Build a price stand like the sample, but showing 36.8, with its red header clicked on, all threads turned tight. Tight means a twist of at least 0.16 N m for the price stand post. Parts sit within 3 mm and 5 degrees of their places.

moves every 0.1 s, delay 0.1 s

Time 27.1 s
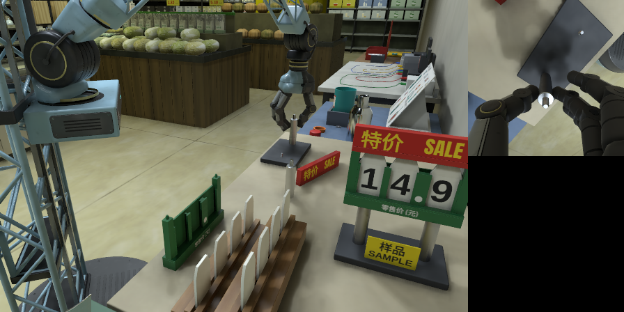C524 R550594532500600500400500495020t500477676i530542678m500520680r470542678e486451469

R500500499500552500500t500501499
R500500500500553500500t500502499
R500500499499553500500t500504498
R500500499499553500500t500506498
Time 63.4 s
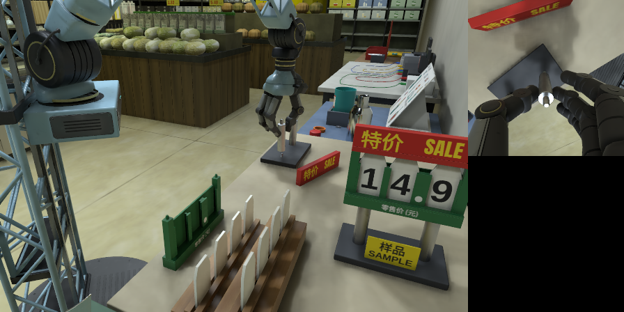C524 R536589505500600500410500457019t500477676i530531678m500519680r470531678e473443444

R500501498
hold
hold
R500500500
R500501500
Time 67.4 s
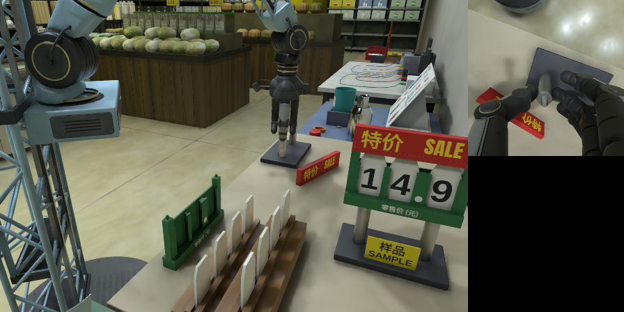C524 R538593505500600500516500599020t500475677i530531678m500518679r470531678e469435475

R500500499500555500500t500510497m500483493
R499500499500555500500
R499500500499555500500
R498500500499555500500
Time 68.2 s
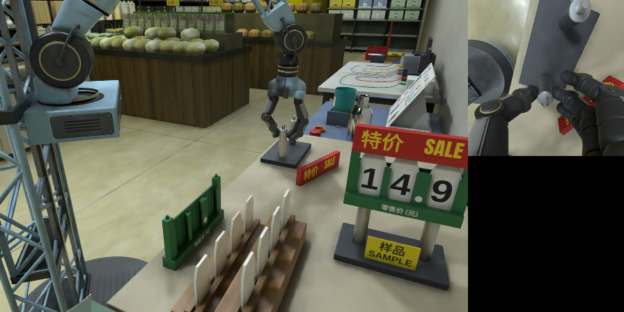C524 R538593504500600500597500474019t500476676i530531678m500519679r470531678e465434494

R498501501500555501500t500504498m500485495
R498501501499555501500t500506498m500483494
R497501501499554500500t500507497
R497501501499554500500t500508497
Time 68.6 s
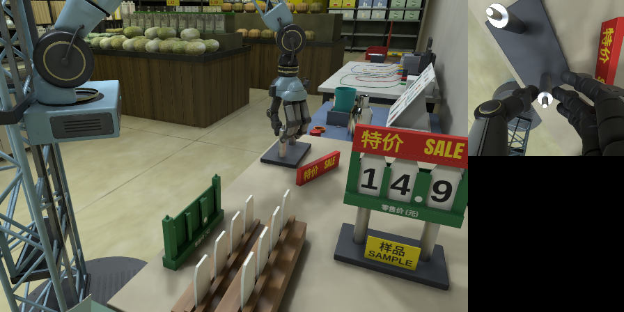C524 R538593504500600500550500414020t500476676i530531678m500519679r470531678e463435504

R498501501500554501500
R498502502500554501500
R498502502500553501500
R497502502500552500500t500501500m500492497
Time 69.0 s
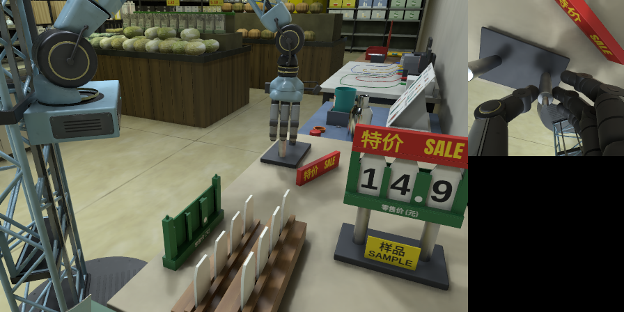C524 R538593504500600500485500401019t500476676i530531678m500519679r470531678e461437515

R498502502500552501500t500502500m500488496
R498502502500552501500t500503500m500484494
R499502502499550501500t500505500m500483494
R499501502499534500500t500507499m500483493
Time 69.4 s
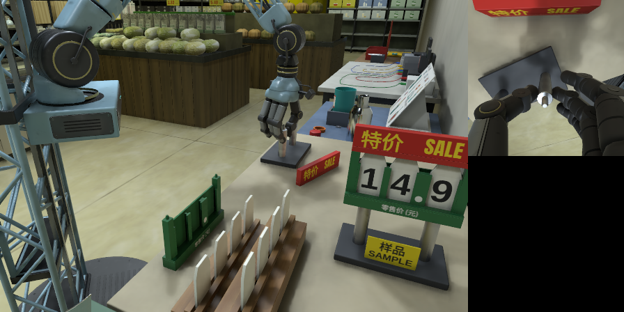C524 R538593504500600500416500445020t500475676i530531678m500519679r470531678e459441525

Rt500509498
hold
hold
R499502502500497501500t500501499m500498499
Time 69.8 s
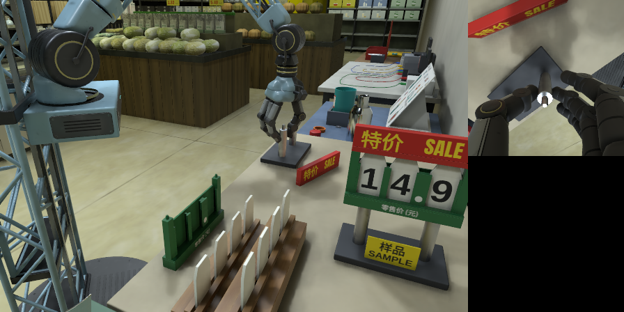C524 R538593504501600500407500464019t500476677i530531678m500518679r470531678e458443530

R499502502500491501500t500499500m500499500
R499502501501474501500m500499500
R500501501501457500500i500501500m500500499r500501500
R501500499501448500500t500499500i500502500m500500499r500502500
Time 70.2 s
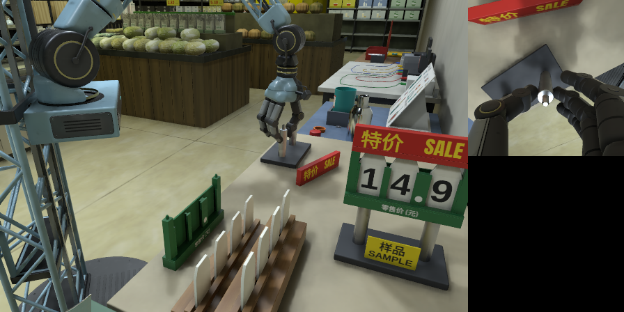C524 R538593505500600500413500450022t500475677i530531678m500520680r470531678e458443528

R500500500500447500500t500498500i500503500m500500499r500503500
R500500500500447500500t500495500i500505500m500503500r500505500
R500500500501447500500t500491499i500507500m500508499r500507500
R501499500501447500500i500505500m500512498r500505500
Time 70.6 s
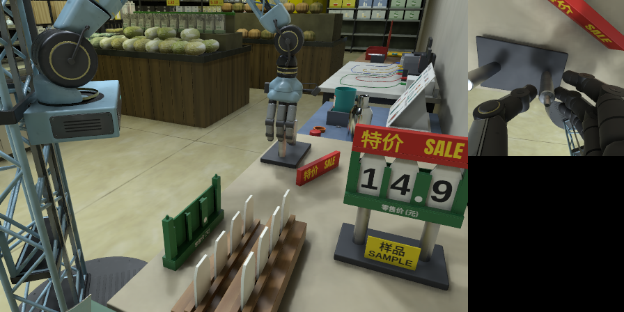C524 R538593505499600499479499402029t500472677i530536678m500524679r470535678e460439518

R500500499501446500500t500495499i500502500m500509499r500502500
R500499500501445500500i500499500m500503500r500499500
R500499499501445500500i500498500r500498500
R500500500501445500500i500497500r500497500
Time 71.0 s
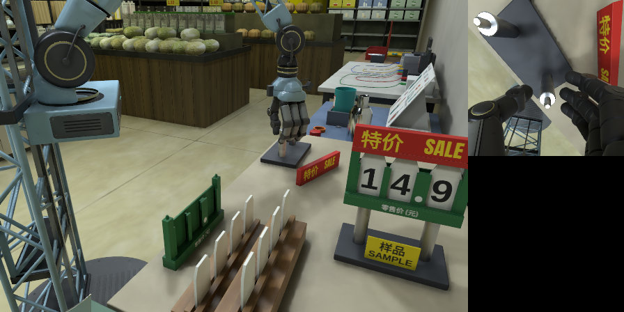C524 R538593505500600500554500416044t500466676i530538678m500533678r470538678e462436507

R499500500501445500500t500501500i500497500m500499500r500497500
R500500500501445500500i500497500r500497500
R500499499501445500500i500497500r500497500
R500500499500445500500i500497500r500497500
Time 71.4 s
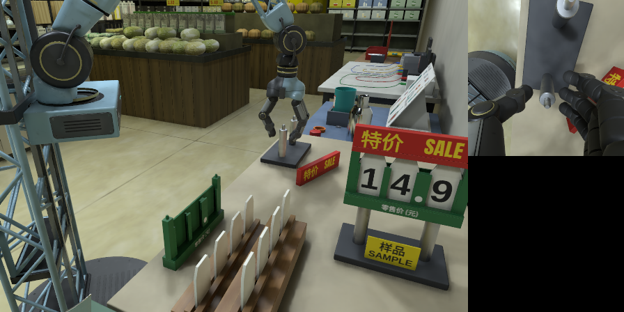C524 R538593505500600500595500469043t500466676i530535678m500532678r470535678e464434496

R500500499500445500500i500497500r500497500
R500500500501445500500
R500500500501445500500
R500500499501445500500
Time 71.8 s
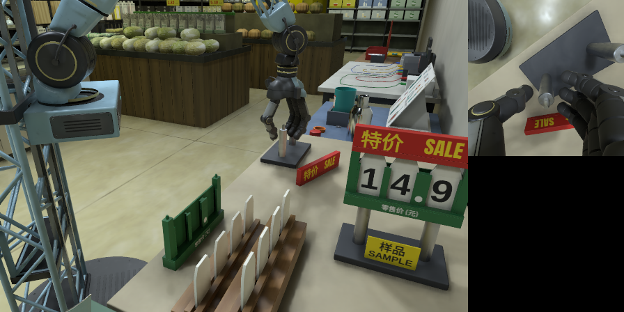C524 R538593505500600500584500554042t500466676i530532678m500532678r470532678e466434486

R500500500500445500500
R501500500500445500500
R500500500500445500500
R500500500500445500500
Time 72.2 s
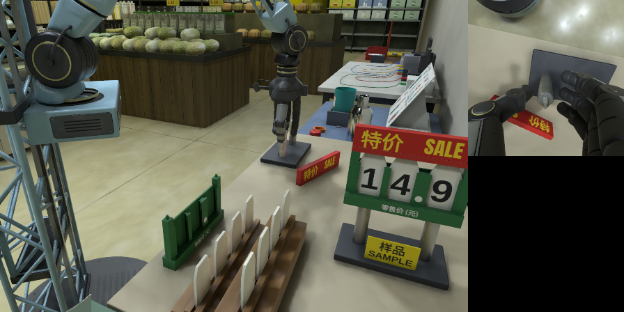C524 R538593505500600500520500598042t500466676i530532678m500532678r470532678e469435476

R500500499500445501500
R500500500500446501500
R500500500501447500500
R500499500501448500500
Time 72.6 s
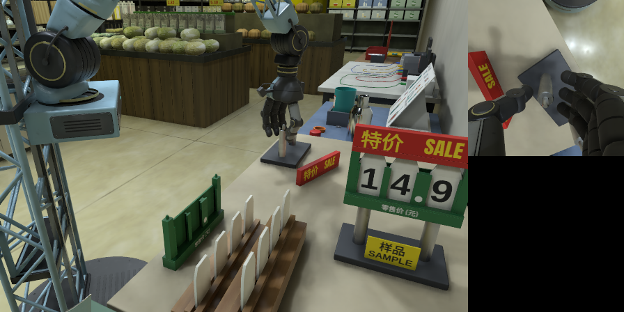C524 R538593505500600500446500584042t500466676i530532678m500532678r470532678e471437466

R500500499500448500500
R501501500500448500500
R500500500500447501500
R500499500500448501500
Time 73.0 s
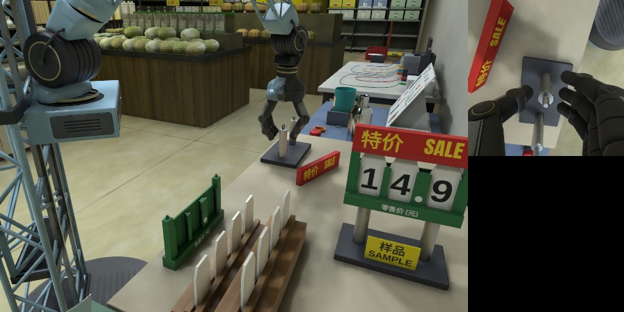C524 R538593505500600500403500525042t500466676i530532678m500532678r470532678e473440456

R500500499500449500500
R500501500501456500500
R500500500501474500500
R500500500500491500500
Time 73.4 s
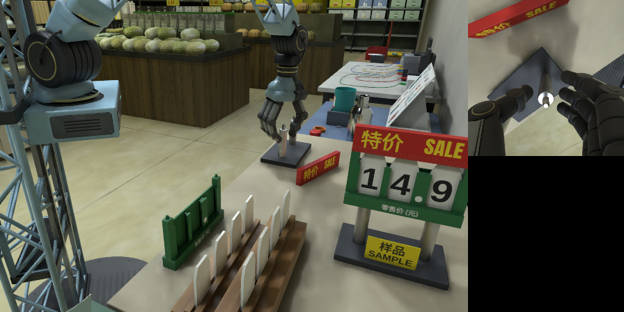C524 R538593505500600500409500459042t500466676i530532678m500532678r470532678e476445445

hold
hold
Rt500511500m500491501
hold
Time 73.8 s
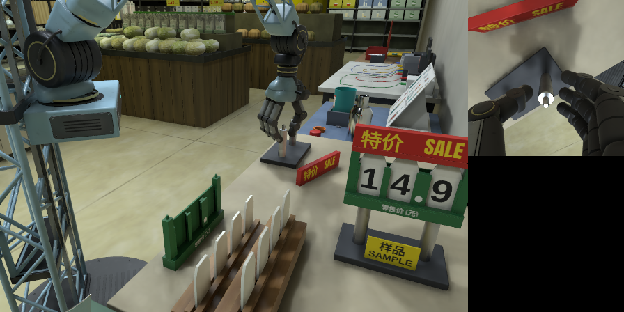C524 R538593505500600500410500457041t500467676i530532678m500532678r470532678e476446444

Rm500490501
Rm500489499
Rm500491499
Rt500503500m500489498
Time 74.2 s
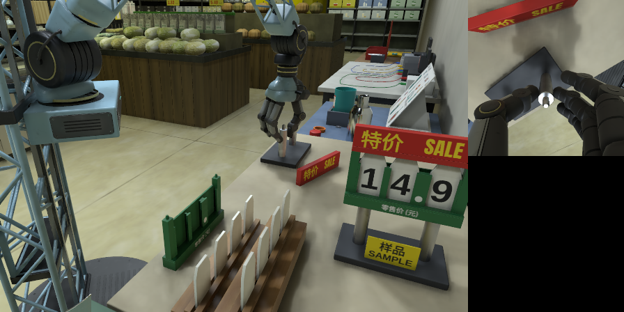C524 R538593505500600500410500457021t500476676i530532678m500520680r470532678e476446444

Rt500504499m500486496
Rt500506499m500485495
Rt500507498m500483494
Rt500508497
Rt500509496
R501500501
R501500501500501500500
R501500501500509500500
R500500501500520500500
R500500500500535499500
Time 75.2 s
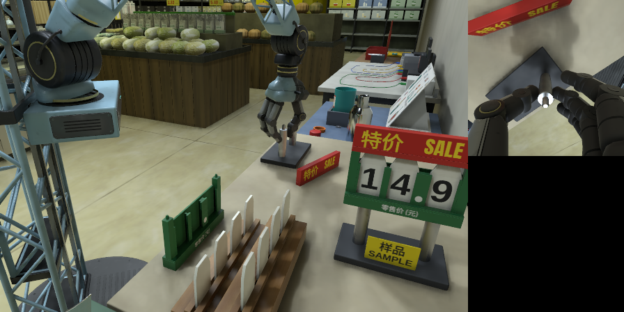C524 R538593505499600500407499464019t500477676i530532678m500519680r470532678e476445445

R500500500500546499500
R500500500500552499500
R500500501500553500500
R500500501500553500500
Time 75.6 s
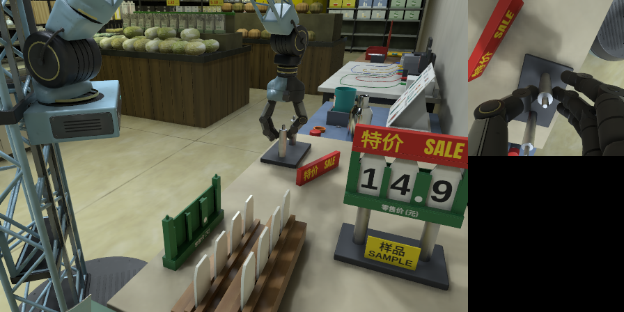C524 R537593505500600500404500528019t500476676i530532678m500519680r470532678e474441453

R500500500500552499500
R500500500500553499500
R500500500500554500500
R500500500500555500500
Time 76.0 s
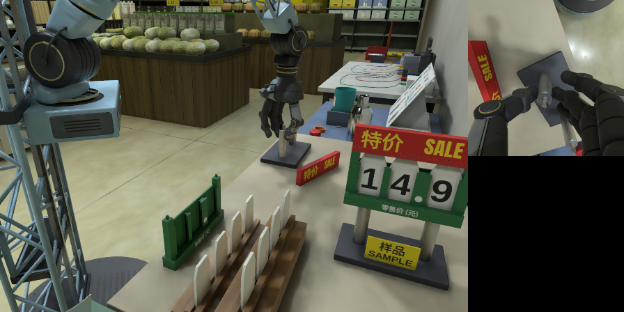C524 R538593505500600501450499586019t500476676i530532678m500518679r470532678e471437464

R499500500499554500500
R499500500499554500500
R499500500499555500500
R498500500500555500500
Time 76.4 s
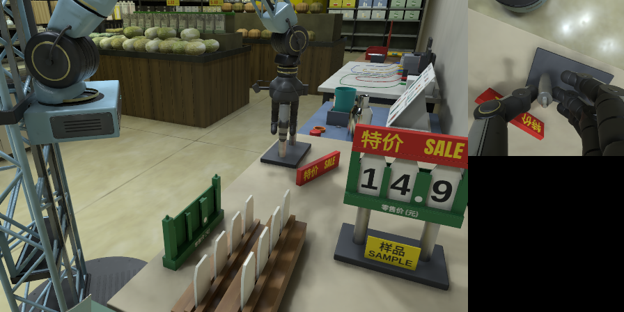C524 R538593505500600500515500599019t500476676i530532678m500518679r470532678e469435474

R498500500500555500500
R498500500500555501500
R498500500499555501500
R498501500499555501500
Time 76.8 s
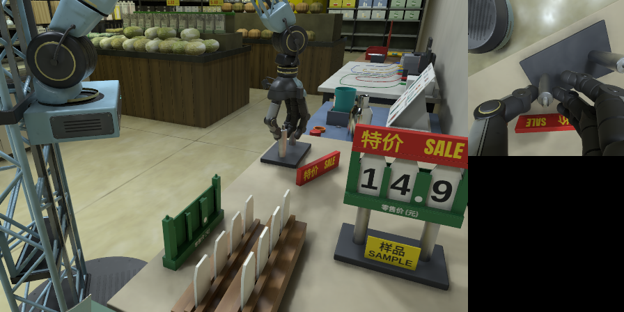C524 R538593505500600501586499551019t500476676i530532678m500519680r470532678e467434484

R497501500499555501500
R497501501500555501500
R497501501500554501500
R497501501499554501500
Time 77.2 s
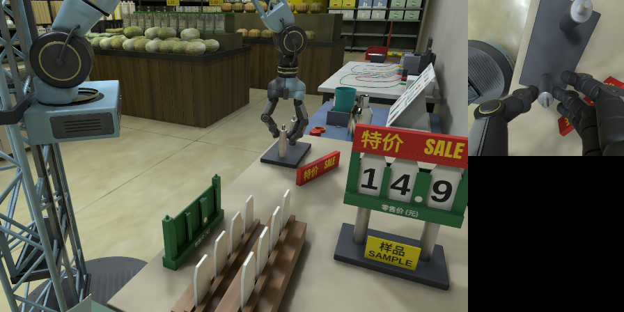C524 R538593505500600501597500475019t500477675i530532678m500519680r470532678e465434494

R497501501499555501500
R497501501499555501500
R497501502500555501500
R497501502500555501500
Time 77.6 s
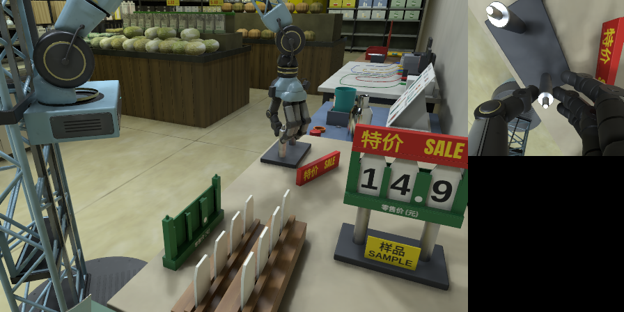C524 R538593504500600500551500414019t500477675i530532678m500520680r470532678e463435505

R497501502500554501500
R497501502500553501500
R497501502500552501500
R497502502499552501500
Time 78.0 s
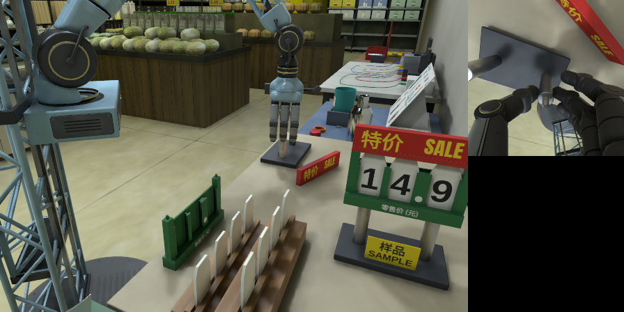C524 R538593504500600500476500403019t500477675i530532678m500520680r470532678e461438515

R497502503499552501500
R498502503500552501500
R498502502500550501500
R498502502500534501500
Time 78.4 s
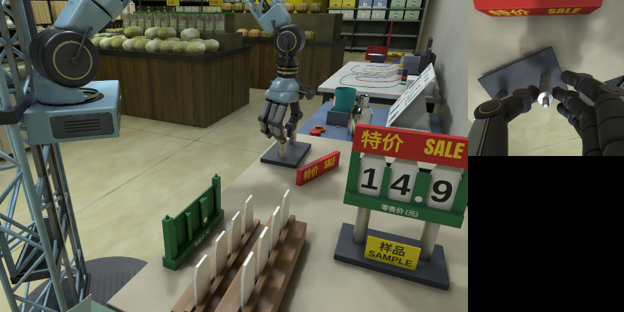C524 R538593504500600500417500445019t500477675i530532678m500519680r470532678e459442526

R498502502500514500500
hold
hold
R498502503500496501500t500501500m500496498
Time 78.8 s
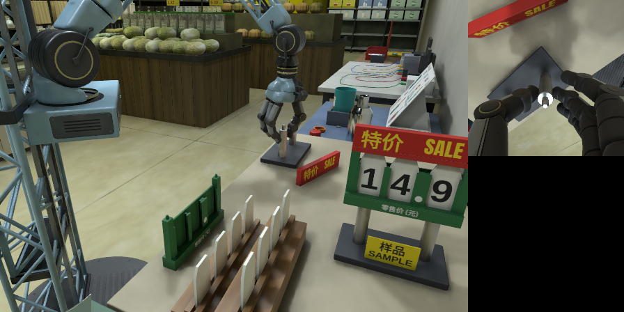C524 R538593504500600500407500464019t500477675i530532678m500519680r470532678e458444530

R498501502500490501500t500501500m500498499
R498501502500473500500t500501500m500499500
R499501501500457500500t500500499i500501500m500500501r500501500
R499501500501448500500t500499500i500502500m500501500r500502500
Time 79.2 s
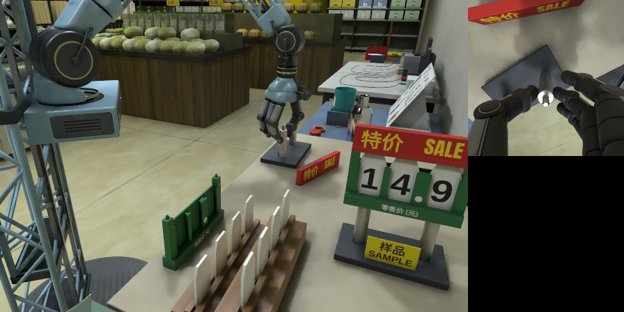C524 R538593505500600500418500442022t500476676i530532678m500521680r470532678e458443528

R500501500501447500500
R500500500501447500500t500497500i500503500m500502499r500503500
R500499500500447500500t500492500i500506500m500505498r500506500
R501499500500447500500t500492500i500504500m500508498r500504500
